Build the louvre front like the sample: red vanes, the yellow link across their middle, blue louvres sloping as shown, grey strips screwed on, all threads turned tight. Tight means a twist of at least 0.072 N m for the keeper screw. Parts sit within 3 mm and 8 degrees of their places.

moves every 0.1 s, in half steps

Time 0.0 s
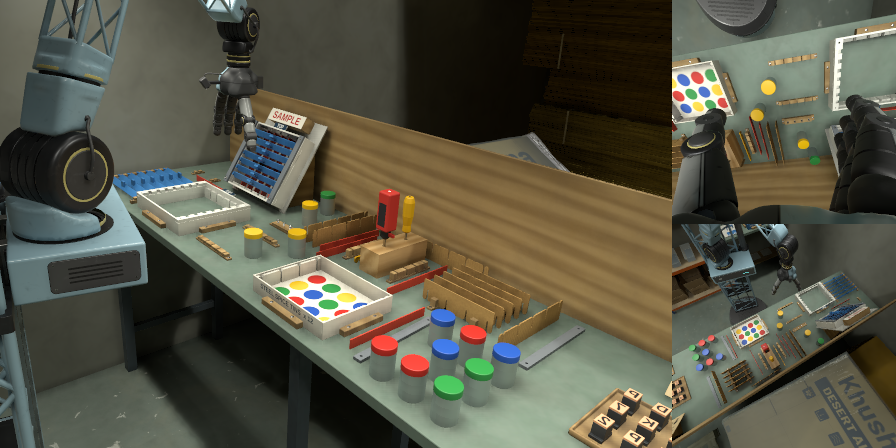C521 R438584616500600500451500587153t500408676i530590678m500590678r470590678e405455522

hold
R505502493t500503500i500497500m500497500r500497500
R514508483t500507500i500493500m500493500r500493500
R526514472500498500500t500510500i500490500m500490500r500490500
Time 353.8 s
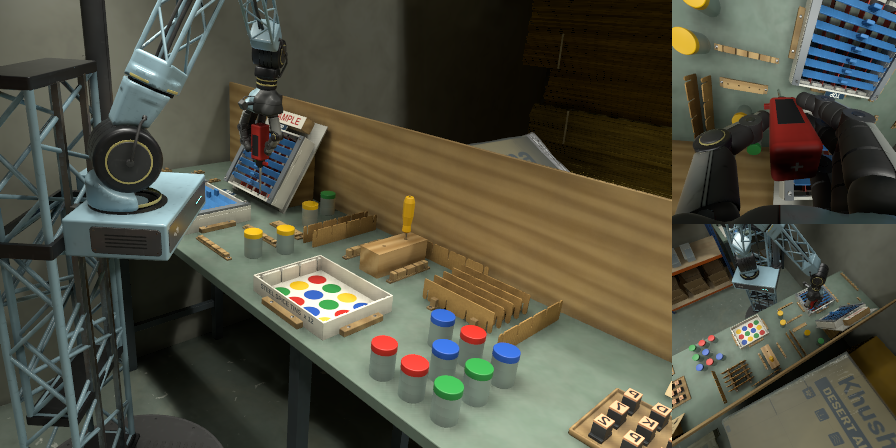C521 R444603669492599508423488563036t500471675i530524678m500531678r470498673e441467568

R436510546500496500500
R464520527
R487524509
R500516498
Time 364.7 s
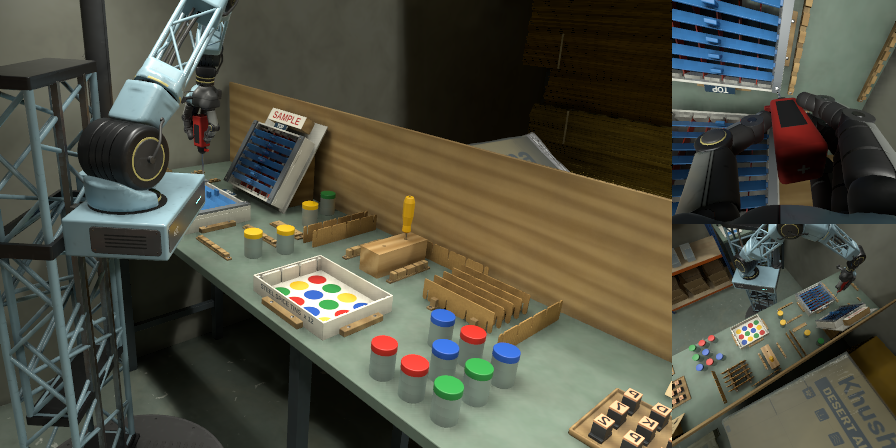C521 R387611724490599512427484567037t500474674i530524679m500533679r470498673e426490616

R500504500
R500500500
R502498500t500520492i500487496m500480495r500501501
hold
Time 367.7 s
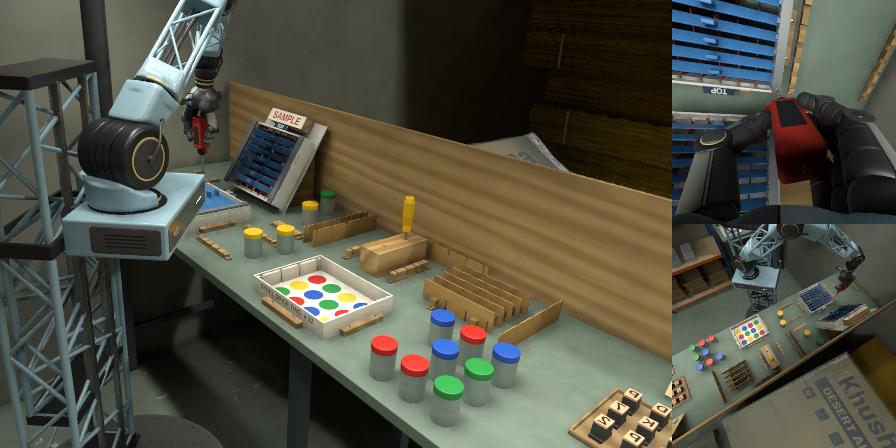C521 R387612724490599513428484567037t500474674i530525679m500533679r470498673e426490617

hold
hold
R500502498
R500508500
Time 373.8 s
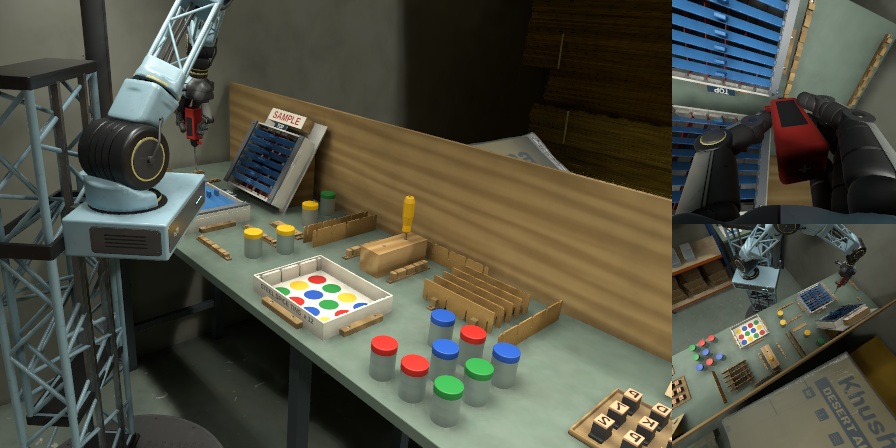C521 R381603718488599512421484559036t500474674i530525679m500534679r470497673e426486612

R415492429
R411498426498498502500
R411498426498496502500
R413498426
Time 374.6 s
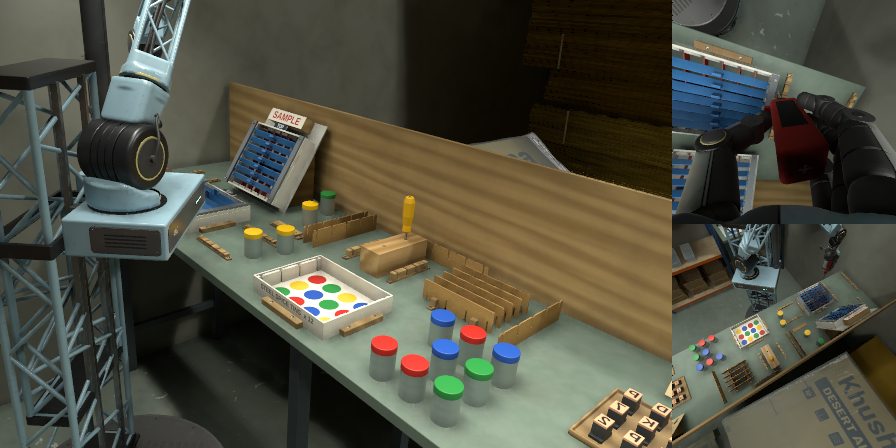C521 R347605690487599511419483556036t500474674i530525679m500534679r470497673e410474601

R489524489
R500516498
R500504500
hold
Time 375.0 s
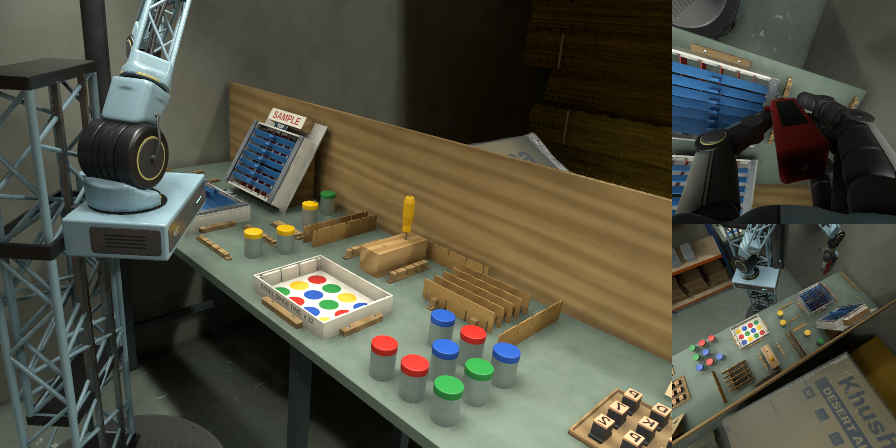C521 R346608689487599510419483556036t500474674i530525679m500534679r470497673e410475603

hold
hold
R499502494
R497508488
R497510488
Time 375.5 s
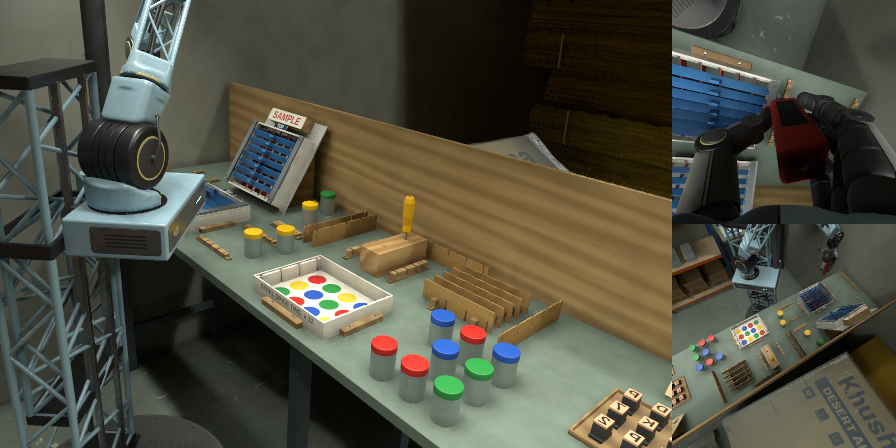C521 R346609688487599510419483556036t500474674i530525679m500534679r470497673e410475603

R497508490
R499506494
R500506498
R502508500
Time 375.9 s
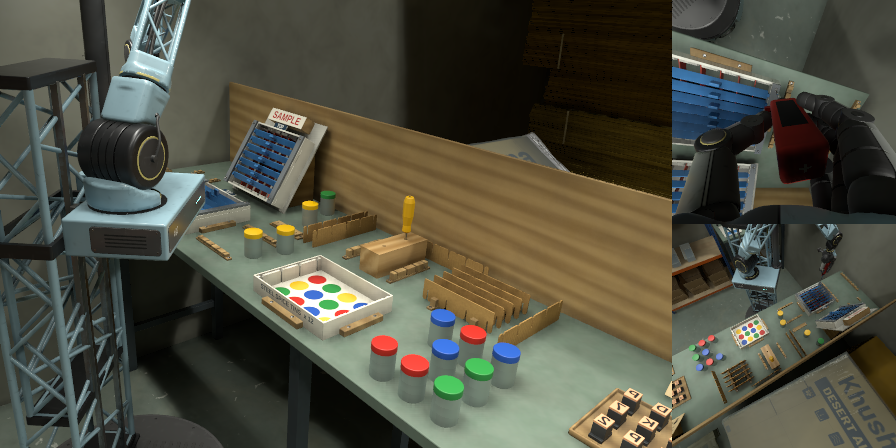C521 R346611687487599510419483556036t500474674i530525679m500534679r470497673e409475603

R500508500
hold
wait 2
R502506500
R502510500
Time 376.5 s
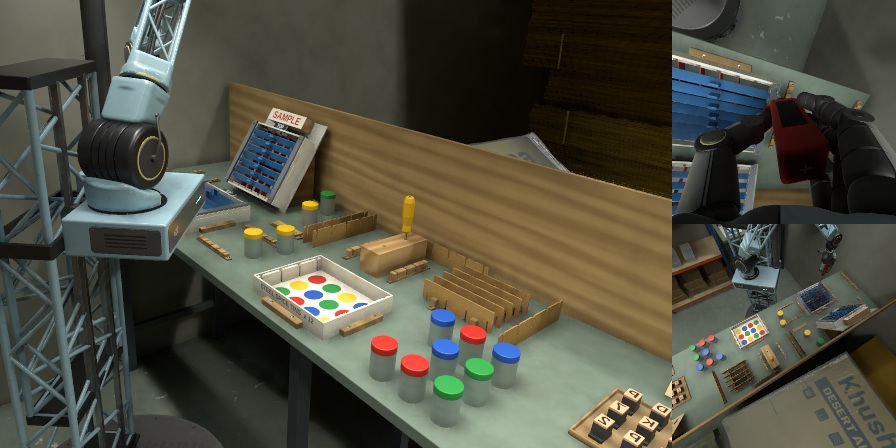C521 R346612687487599510419483556036t500474674i530525679m500534679r470497673e409475604

R500514498
R500518500
R502518500498500500500
R502516500i500485494m500481495
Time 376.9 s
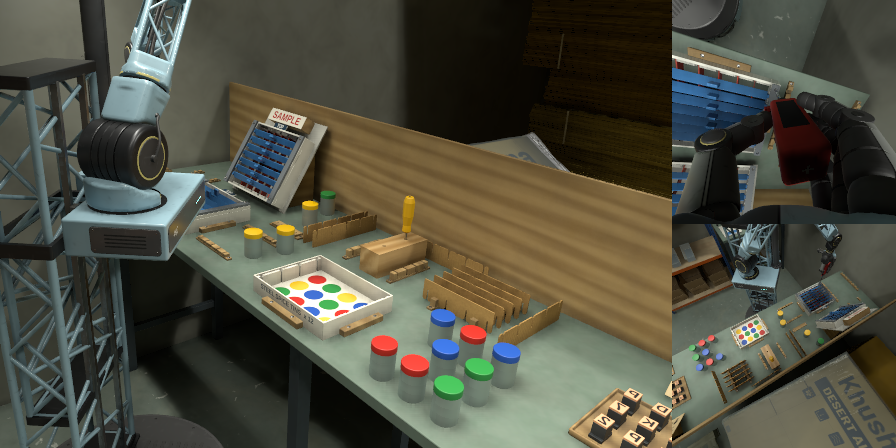C521 R346613687486599510419483556036t500475674i530525679m500534679r470498673e409476604

hold
R500516498
R500516498
hold
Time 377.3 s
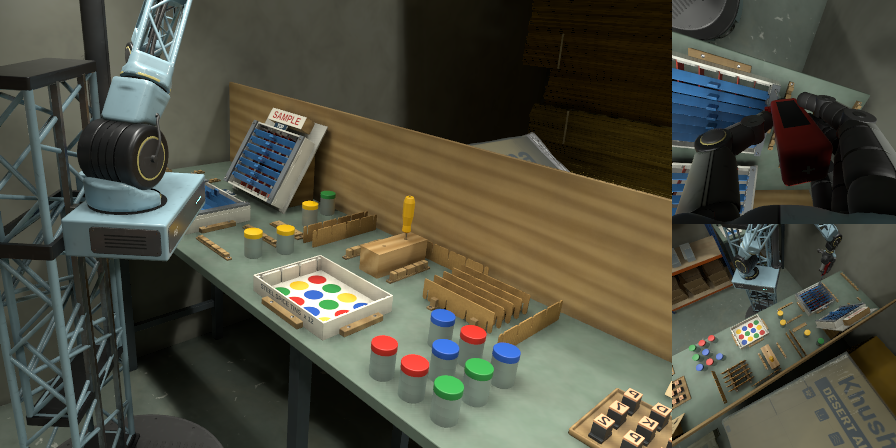C521 R346613687486599510419483556036t500475674i530525678m500535679r470498673e409476604

hold
hold
hold
hold
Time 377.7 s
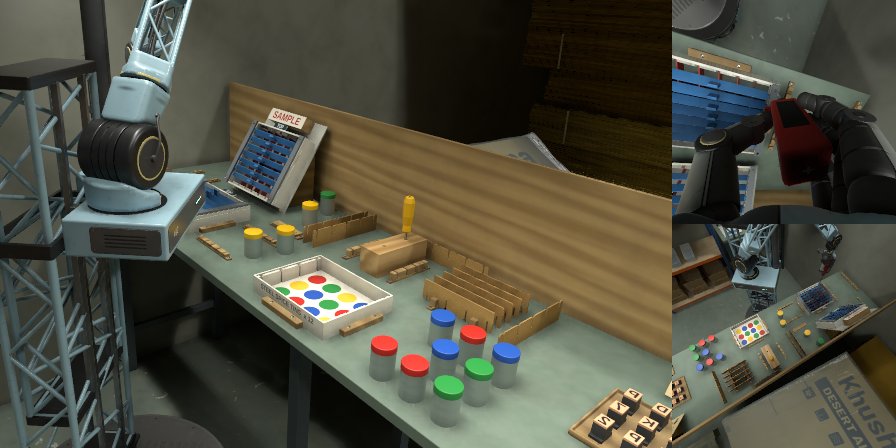C521 R346613687486599510419483556036t500475674i530525678m500535679r470498673e409476604

hold
hold
R500516498
hold
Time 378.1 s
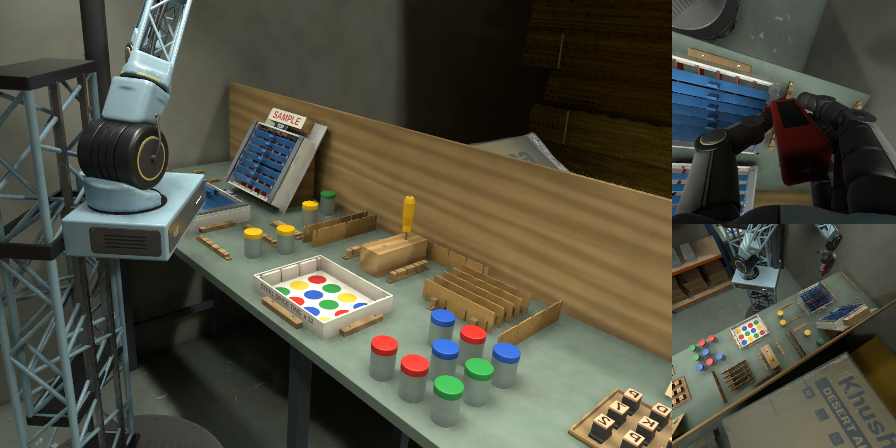C521 R346613687486599510419483556036t500475674i530525678m500535679r470498673e409476605

hold
hold
hold
hold
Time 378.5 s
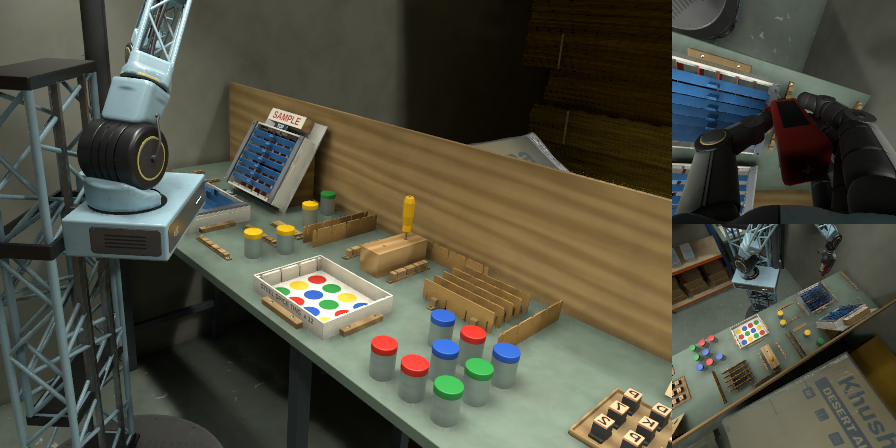C521 R346613687486599510419483556036t500475673i530525678m500535679r470498673e409476605

R502516500
hold
hold
hold
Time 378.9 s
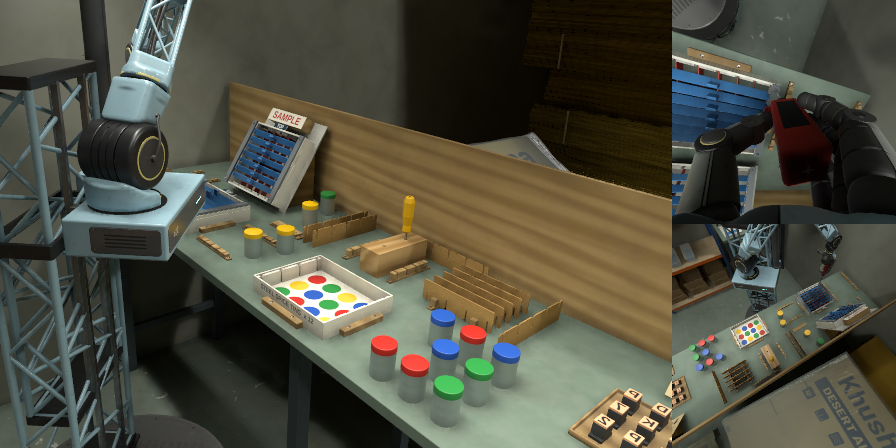C521 R346614687486599510419483556036t500475673i530525678m500535679r470498673e410476605

hold
hold
R500514498
R500516498500502500500
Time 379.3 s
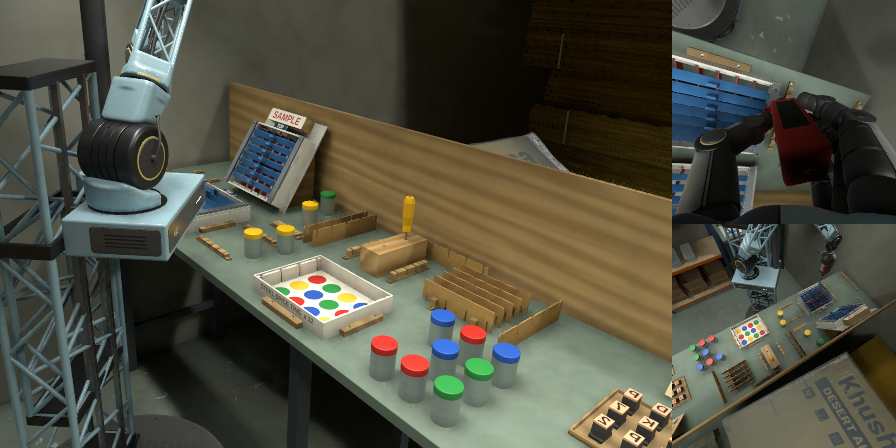C521 R346614688486599510418483555036t500475673i530525678m500535679r470498673e410476605

hold
hold
hold
R500514496498502500500
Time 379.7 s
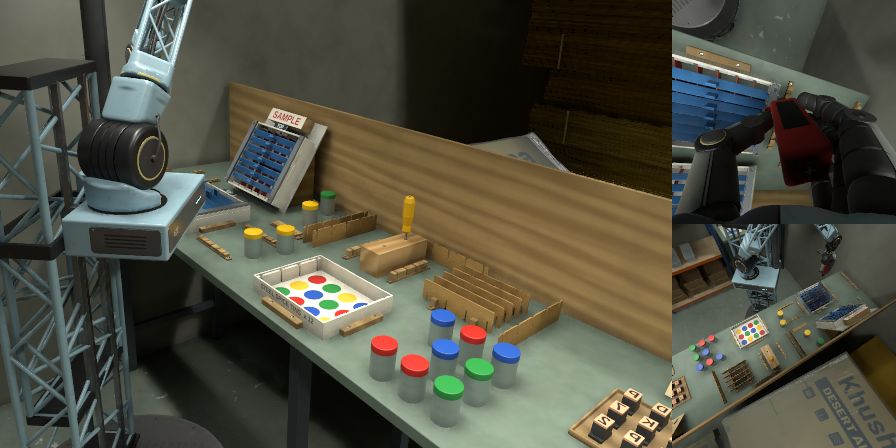C521 R346614688486598510418483555036t500476673i530525678m500535679r470499673e410476605

R500512496498500500500
R500510498498500500500
R502508498500500500500
R502506498500498500500
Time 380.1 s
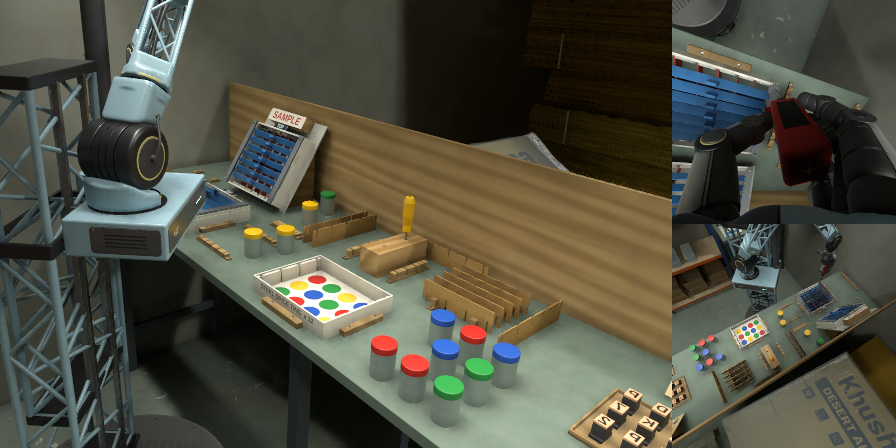C521 R346614688486598510417483553036t500475673i530525678m500535679r470498673e410476605

R500504498498498500500
R500502498498498500500
R500500500500496500500
R500498500500496500500
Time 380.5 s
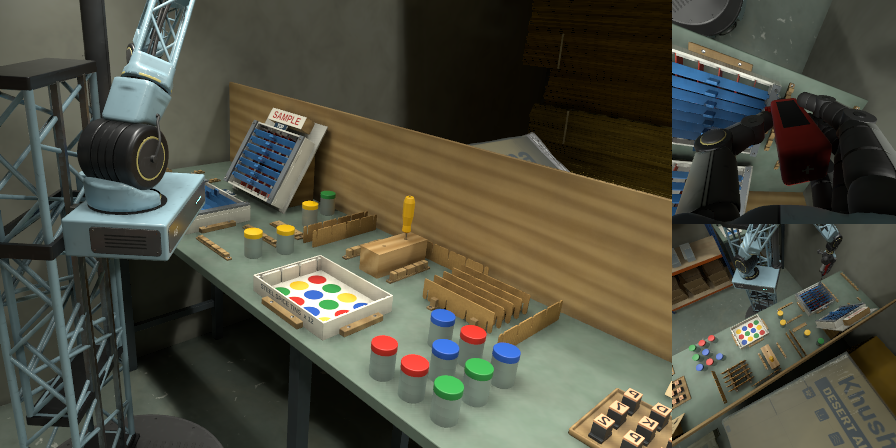C521 R346614687486599509416483551037t500475674i530525678m500535679r470498673e411477605

R500494500500496500500
R500490500500496500500
R500486498
R500482498
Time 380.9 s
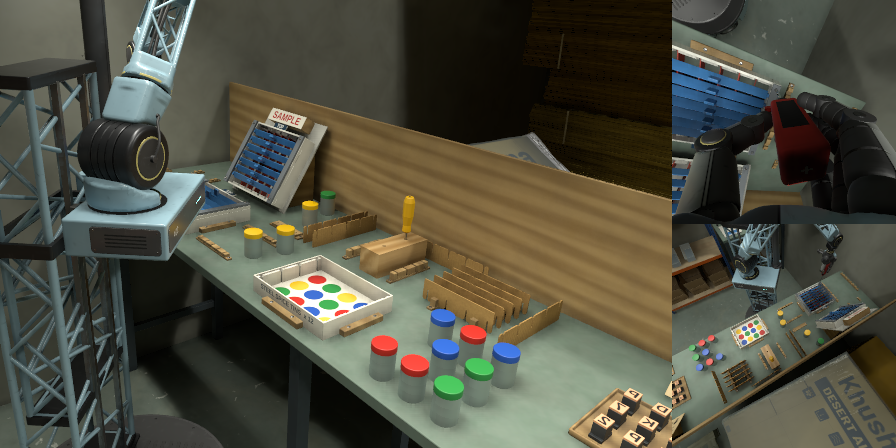C521 R346612687486599509414483549037t500475674i530525678m500534679r470498673e412476605

R500480500
R502486500
hold
hold
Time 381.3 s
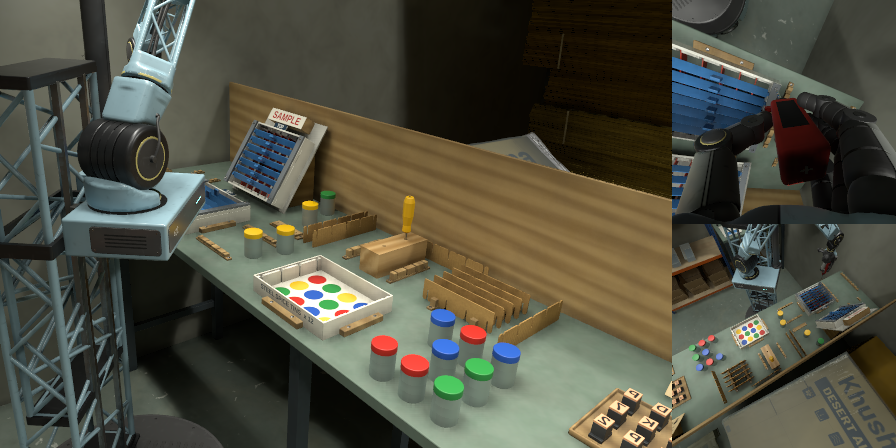C521 R346610687486599509414483549037t500475674i530525678m500534679r470498673e412476604

hold
R500484498500498500500
R502472496
R514466483500496500500
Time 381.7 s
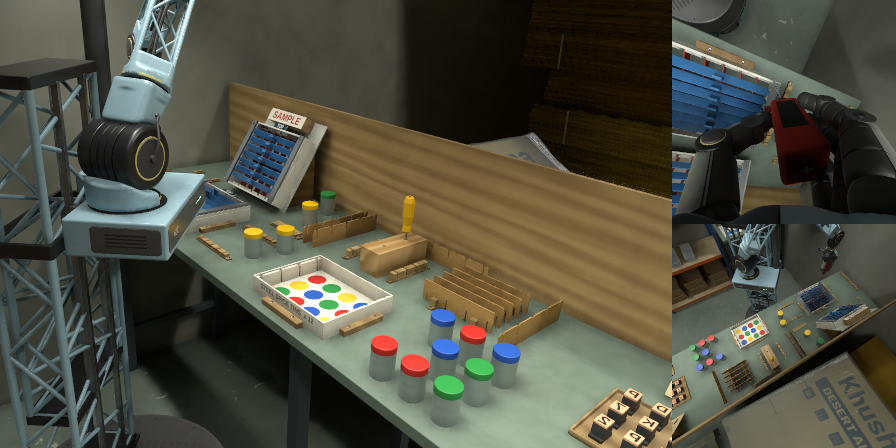C521 R346606687486599509414483548037t500475674i530525678m500534679r470498673e412475602

R531468463500490500500
R551478445500484500500
R564492430500480500500
R571500423500476500500m500481496r500501501e526468429
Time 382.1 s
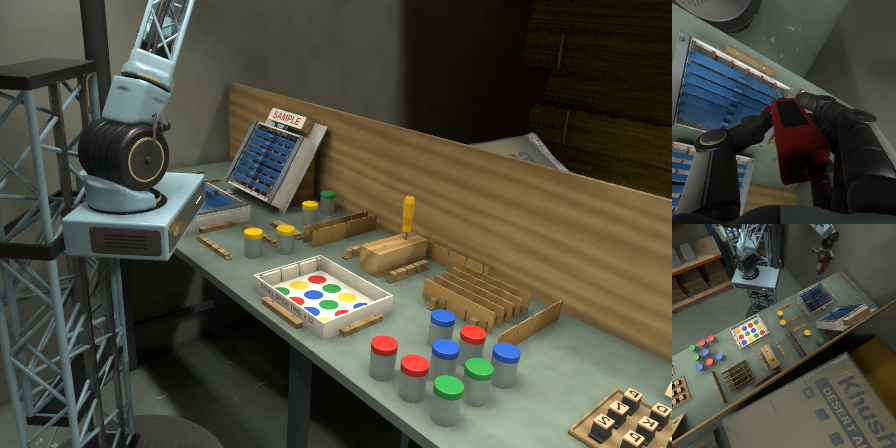C521 R358603675485599507408483537037t500475674i530525678m500534679r470498673e418469591

R573500421500476500500e501462422
R571498421498476500500e478460418
R569498421498476500500e464464419
R571498423498478500500e467468421
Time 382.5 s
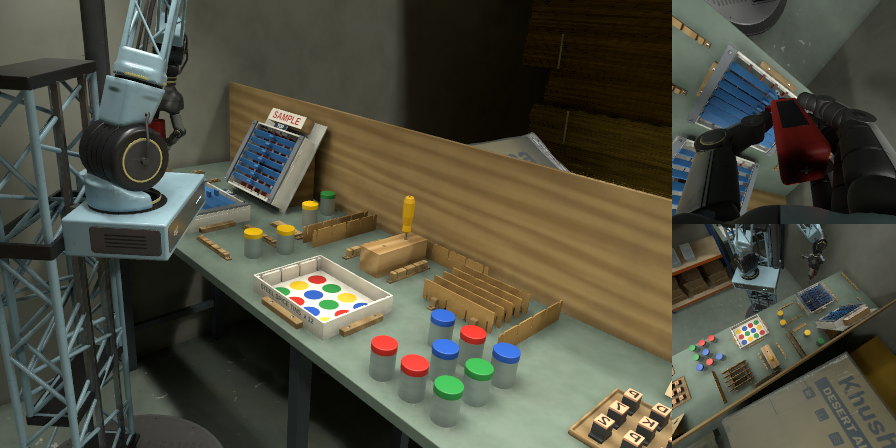C521 R373603658483598505404482520037t500475674i530525678m500534679r470498674e415461573

R573498421500478500500e477474426
R571498421500478500500e484480431
R569500425498478500500e482484439
R559508438498480500500
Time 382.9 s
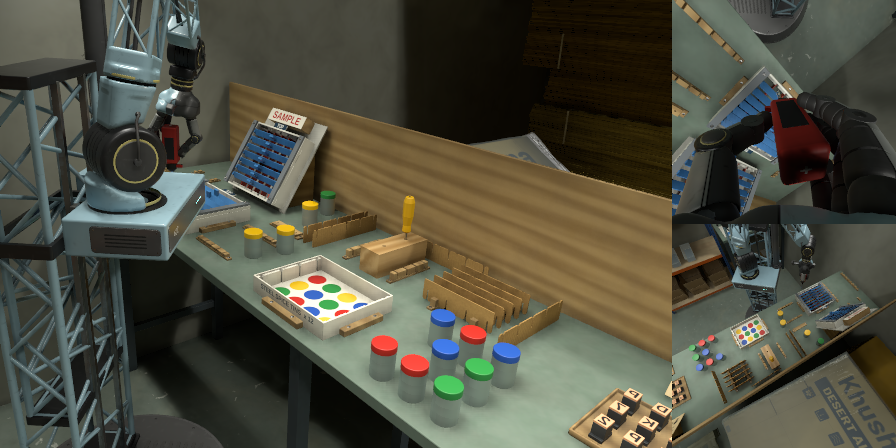C521 R387603642482598503402482504037t500475674i530525678m500534679r470498674e410456558

R542514454498486498500
R524520474498492498500
R507522491
R502516498500500500500
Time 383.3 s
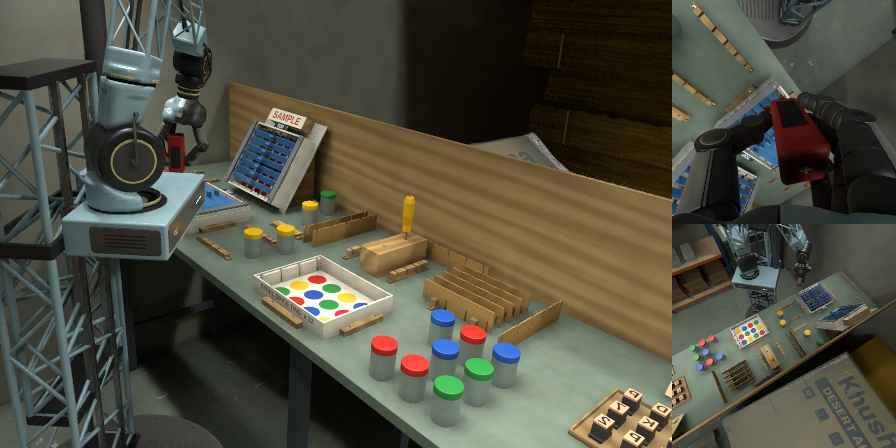C521 R392607637482598501402482499037t500475674i530525678m500534679r470498674e411456556

R500504500
hold
hold
hold
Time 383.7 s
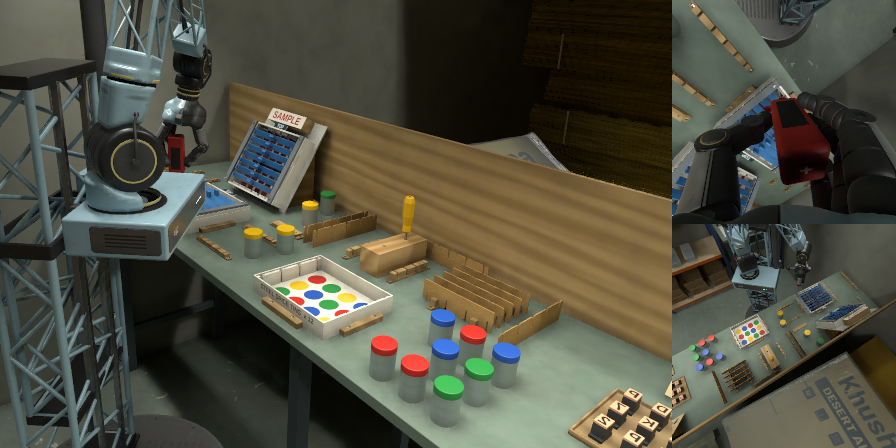C521 R392608637482598502402482499037t500475674i530525678m500534679r470498674e411456557

hold
hold
R502502496
R505508493
R505510491
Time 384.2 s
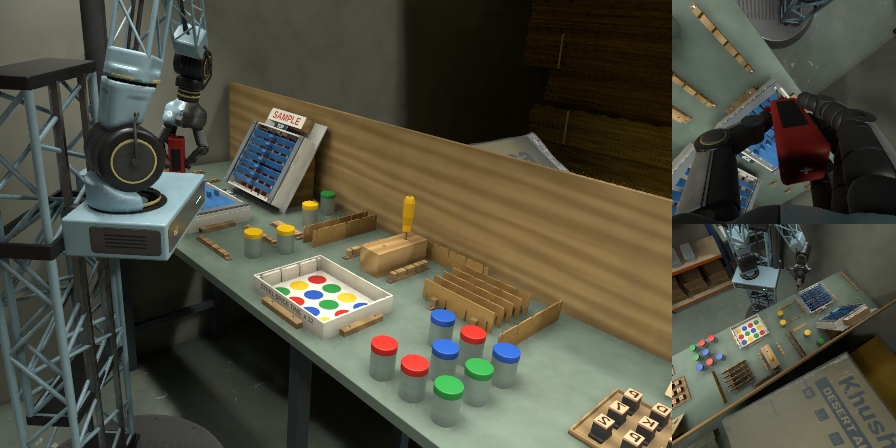C521 R392609636482598501402482499037t500475674i530525678m500534679r470498674e412456557

R503508494500502500500
R502506496
R500506498
R500508500
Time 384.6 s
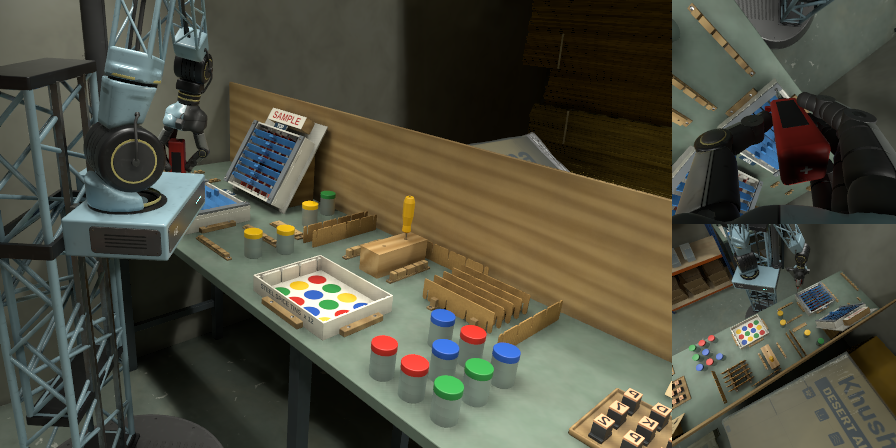C521 R392611636482598502402482500037t500475674i530525678m500534679r470498674e413456558

R500506500
R500502500
hold
hold
R500506500
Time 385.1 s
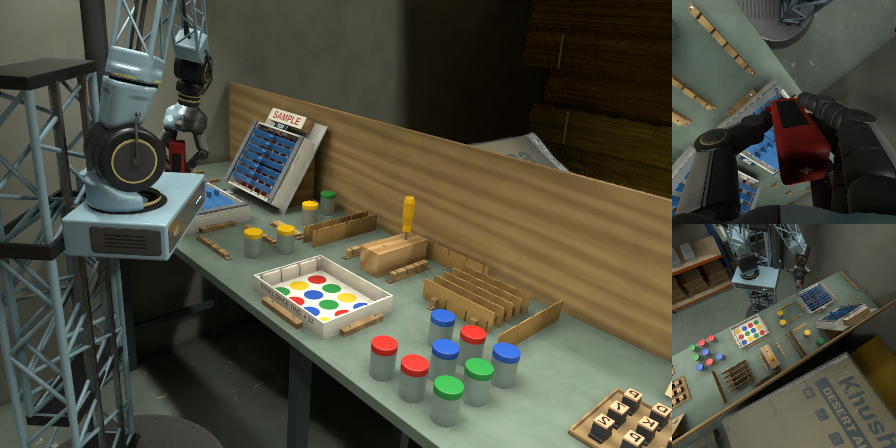C521 R392612636482598502402482500037t500475674i530525678m500534679r470498674e414457559

R500510498
R500514498
R500518498
R500518500m500480495r500499499
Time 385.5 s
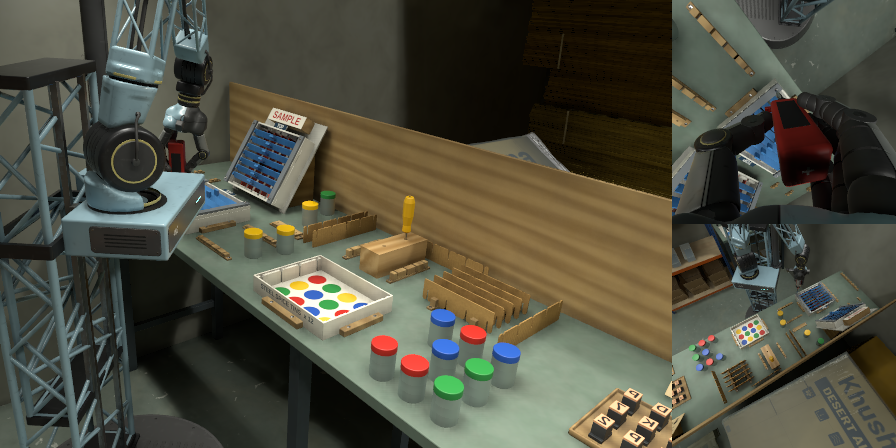C521 R392612636482598502402482500036t500475673i530525678m500535679r470498674e414457559

hold
hold
R500518498
hold
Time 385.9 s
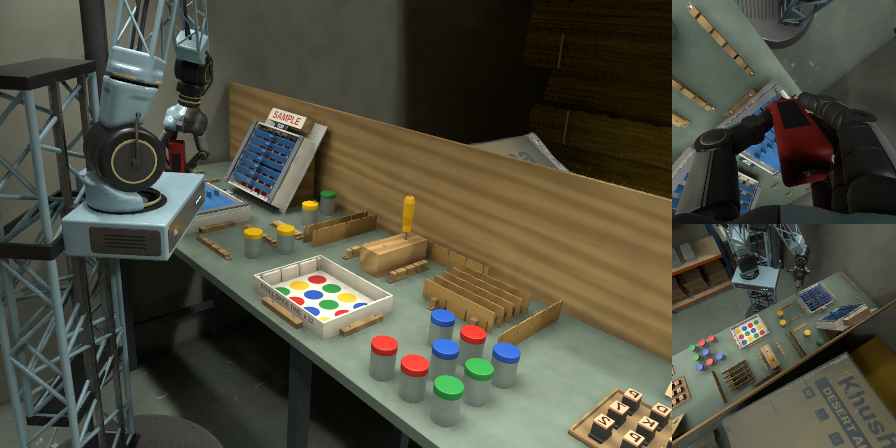C521 R392613636482598501402482500036t500476673i530526678m500535678r470498673e415457560

hold
hold
hold
hold
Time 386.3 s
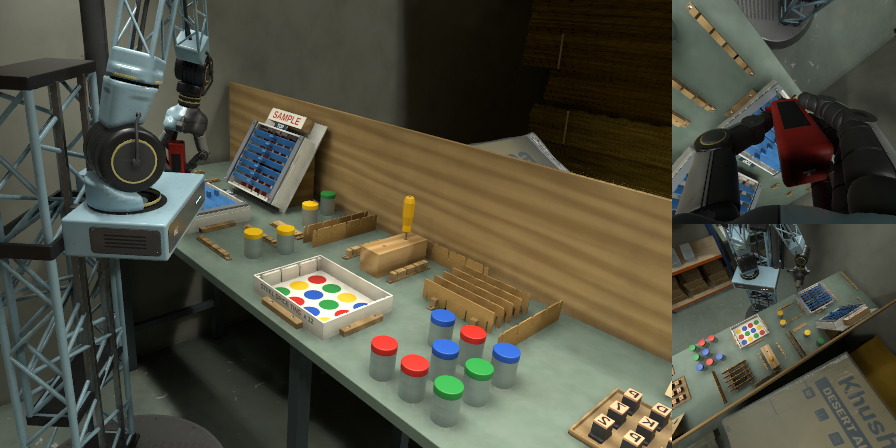C521 R392613636482598501402482500036t500476673i530526678m500535678r470498673e415457560

hold
hold
hold
hold
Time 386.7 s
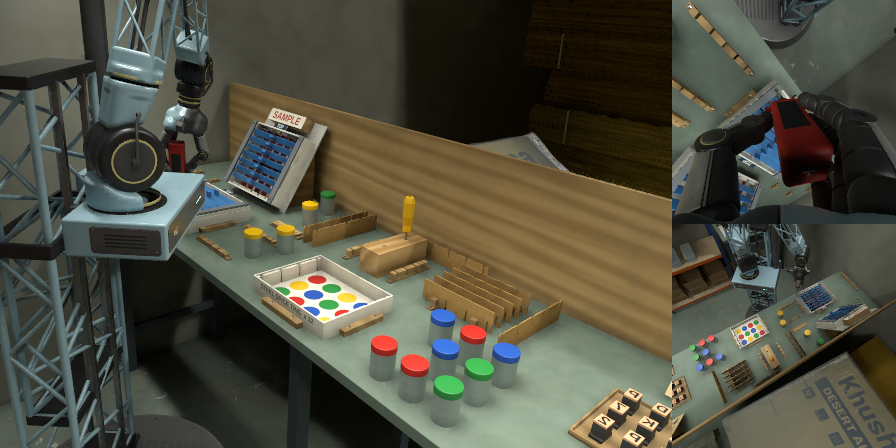C521 R392613636482598501402482500036t500476673i530526678m500535678r470498673e415457560

R500516498
hold
hold
R500516500
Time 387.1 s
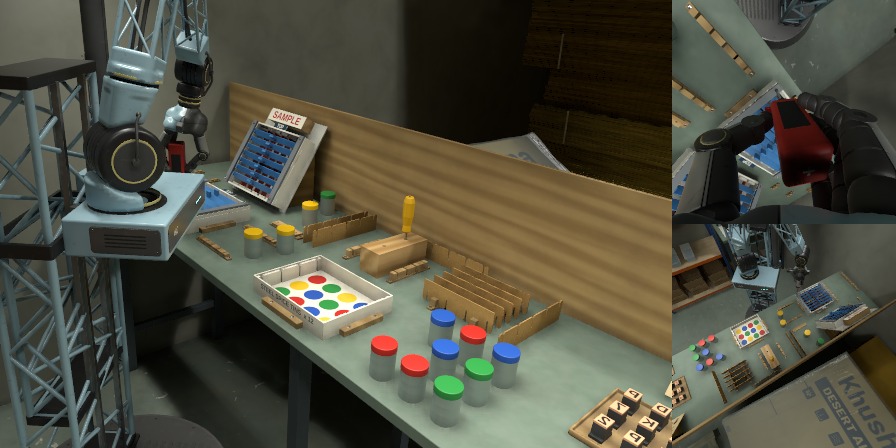C521 R392613636482598501402482500036t500476673i530526678m500535678r470498673e415457560

hold
hold
hold
R500516498
